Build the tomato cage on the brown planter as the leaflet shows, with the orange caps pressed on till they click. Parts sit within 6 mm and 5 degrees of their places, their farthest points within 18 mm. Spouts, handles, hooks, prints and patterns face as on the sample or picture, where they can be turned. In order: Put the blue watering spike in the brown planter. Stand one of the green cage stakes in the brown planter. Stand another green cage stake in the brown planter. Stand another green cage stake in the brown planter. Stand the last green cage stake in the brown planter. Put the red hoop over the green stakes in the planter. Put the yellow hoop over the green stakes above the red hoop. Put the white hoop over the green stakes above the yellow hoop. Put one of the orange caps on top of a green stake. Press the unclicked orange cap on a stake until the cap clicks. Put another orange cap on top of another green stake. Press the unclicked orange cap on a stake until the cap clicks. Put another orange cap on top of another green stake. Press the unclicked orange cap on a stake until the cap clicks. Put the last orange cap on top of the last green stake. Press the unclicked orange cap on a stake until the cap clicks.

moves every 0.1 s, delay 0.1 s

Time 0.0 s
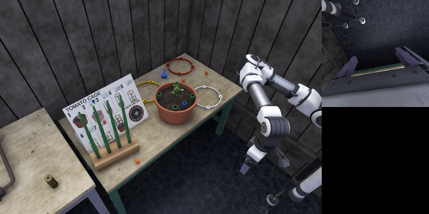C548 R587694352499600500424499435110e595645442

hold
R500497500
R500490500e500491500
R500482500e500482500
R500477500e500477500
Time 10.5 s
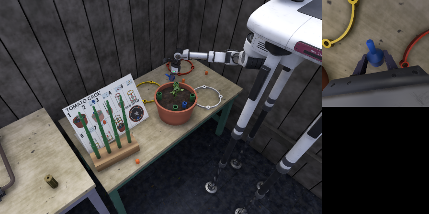C548 R518777577486599505503496600045e615709548

R520500483500490467500
R520499484502490467500e455485502
R520499484503490468500e455490496
R519499485503489468500e455487494
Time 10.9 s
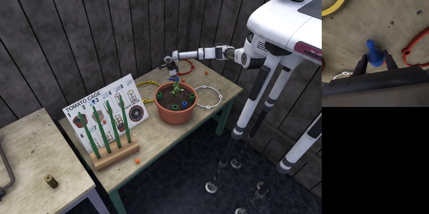C548 R527777571532595508487496599045e597700552

R518499486503490469500e452482493
R515501488503492474500e457484491
R511503491502494481500e466489490
R507510495501496489500e477496490
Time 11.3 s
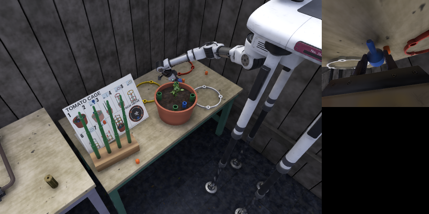C548 R534777565565574519473499596045e579694549

R503515498
R501516499500500499500
R500512499
R499507499
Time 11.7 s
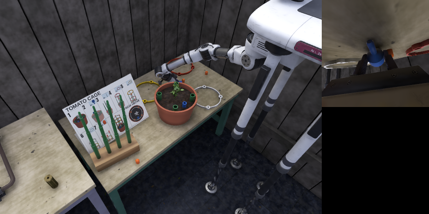C548 R536782565570569521471500596045e572694545

hold
hold
hold
R500503500
R500505500
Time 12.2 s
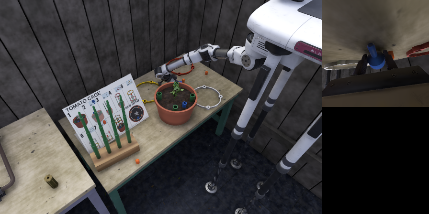C548 R535783565569569521471500596045e571695544

hold
hold
hold
R500502500
R500504500
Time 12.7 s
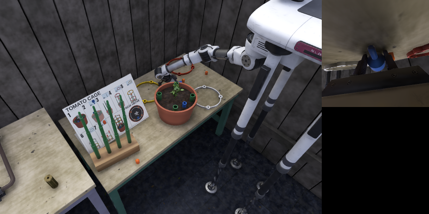C548 R535785564569569521471500596045e571696543

R500505500
hold
hold
R500504500500500500511
R500502500
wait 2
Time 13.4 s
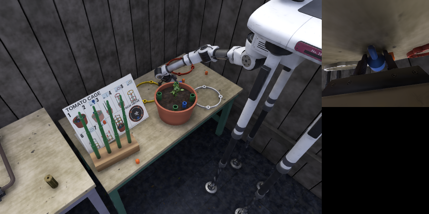C548 R535785564570569521471500596045e570696543

R500502503
R500502503
hold
hold
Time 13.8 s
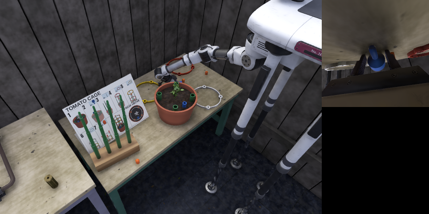C548 R535785564570569521471500596054e570696543

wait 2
R500502503499500504500
R500501503498500508500
R499499503497500514500
R499498501495500518500
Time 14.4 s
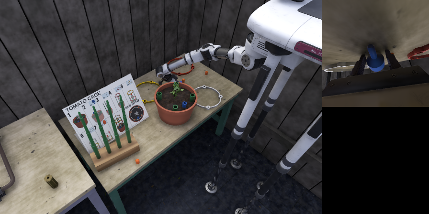C548 R535785564564574519471500596056e574695545

R499497500494500520500
R499497500494500522500
R499497501494500523500
R499498501493501523500
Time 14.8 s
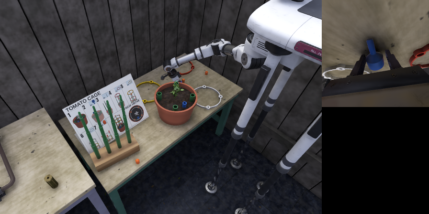C548 R535784564539591512471499596056e591692554

R498499500493501523500
R497499500493500523500
R498498500493500523500
R498499500493500523500
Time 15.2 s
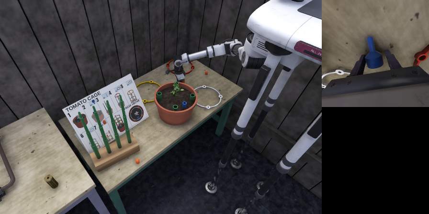C548 R534783564507600502471500596056e613694557

R498499500493500523500
R498499500493500523500e543520481
R498499500493500523500
R498498500493501523500
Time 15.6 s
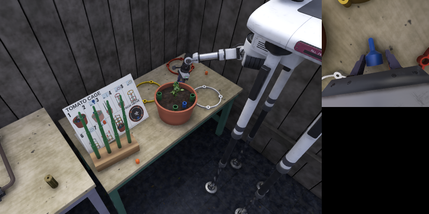C548 R533783564474596491471501596056e632700551

R498498500494501523500
R498498500494500523500
R498498500494500521500
R499497500495500518500
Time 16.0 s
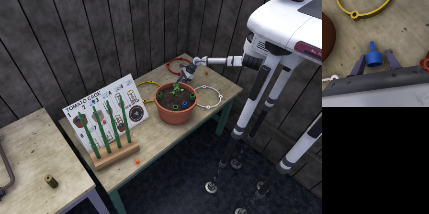C548 R532782563444581483471500596056e645709541

R499498500496500513500
R499499501498500509500
R500500501499500505500
hold
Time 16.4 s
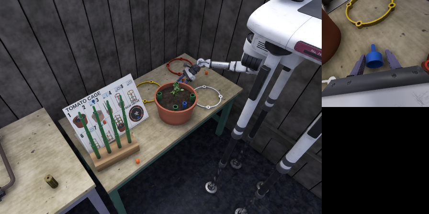C548 R532781564431569480471500596056e648716533

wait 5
R500500499
hold
hold
hold
R505502498
R509504497500500500460
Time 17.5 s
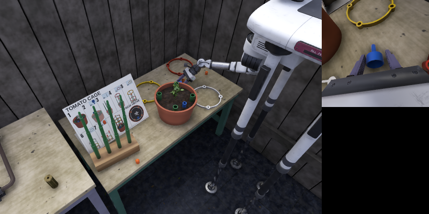C548 R532781563431569479471500596056e648717532

R508503497500500500460
R503501499500500500460
hold
R500501501500500500460
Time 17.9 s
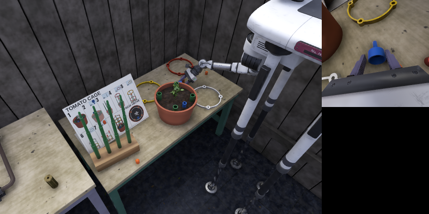C548 R535782562431569479471500596048e651717530

R500501500500500500490
R500501500500500500490
R500501500500500500490
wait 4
R500490499500500499500
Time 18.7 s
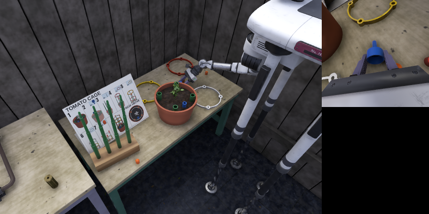C548 R535782562430569479471500596045e650717530

R501479497500500498500
R505466490501501494500e515481510
R509459480502502490500e519473512
R512455470503503485500e518466516
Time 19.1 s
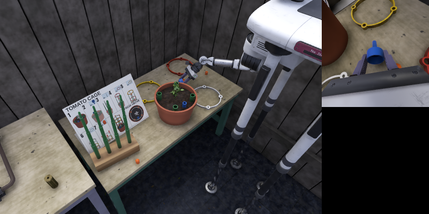C548 R536772560434573481473500596045e654713532

R515454463503503481500e512464520
R516454460504504480500e504465522
R517453460504504480500e494466525
R515454458503504479500e482467530
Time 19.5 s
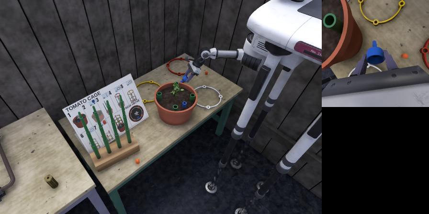C548 R542752544454588489478501598045e659698540

R513457456503504478500e466469534
R509461451504504477500e447471537
R504465447504504476500
R497471442502504476500e408472533
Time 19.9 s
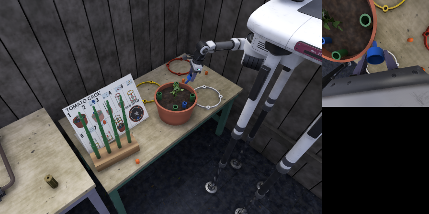C548 R547734526483599498486500599046e647685553

R491477439501504476500e393455525
R485485439502505476500e386453511
R481491440502505477500e386457492
R479497443501504480500e402478479
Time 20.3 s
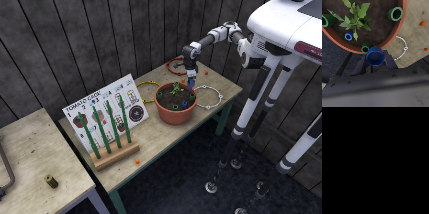C548 R543726501517599501492500600046e605668564

R480500451500504483500e423494473
R484501463500503487500e446494477
R489502476500502492500e464487482
R494501488500501496500
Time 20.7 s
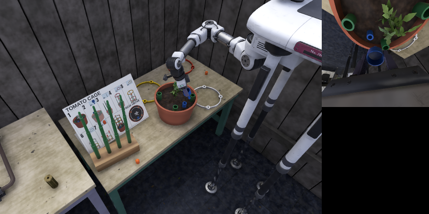C548 R536726483539592501497499600046e570661554

hold
R500500500499500500500
hold
hold
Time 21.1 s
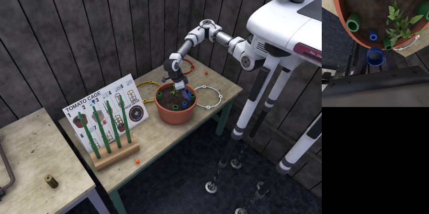C548 R535726481541591501498500600046e566659551

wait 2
R500500500501504504500
R499500500502509508500
R499501500503515513500
R498501500503519516500
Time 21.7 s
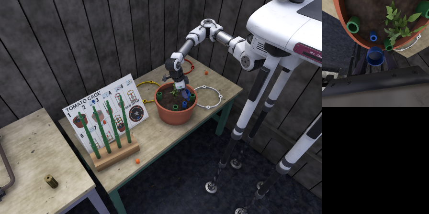C548 R535726481536593500504499600046e568658553

R498501501504520518500
R498500502504519517500
R499500501503515513500
R499500501501510509500
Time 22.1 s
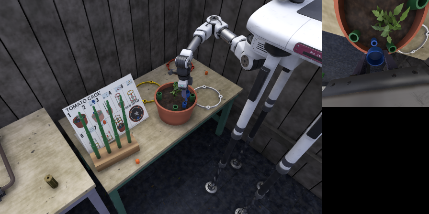C548 R534727481511599498532498595046e577655557

R499501501501505504500
hold
R500500500500500500500
hold
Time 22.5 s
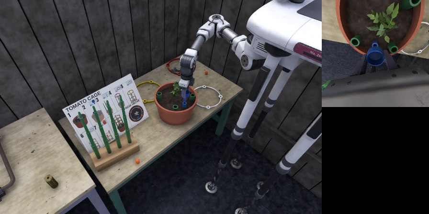C548 R534727481503600499541500591046e579655558

hold
R500506499
R501512499
R500513500
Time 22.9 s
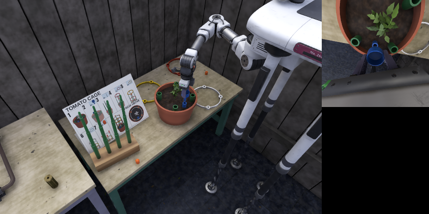C548 R534727481503600498540500591046e580655558

R500511500
R500510500
R500511500
R500511500
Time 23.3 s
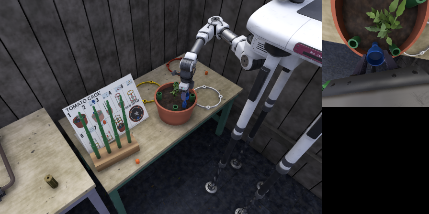C548 R534732481503600498540500592046e579658558

R500514500499500500500
hold
R500510501
hold
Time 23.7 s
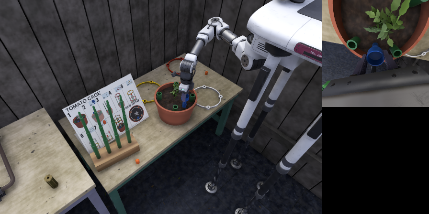C548 R534735481503600498540501592046e579659558

hold
R500507500
hold
R500506500500500500515
R500503500
R500501500
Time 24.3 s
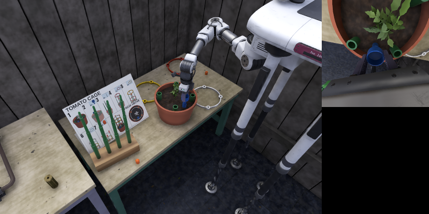C548 R534735481503600498540501592046e579659558

R500499500
R500496500
R500490500
R500484500501500500500
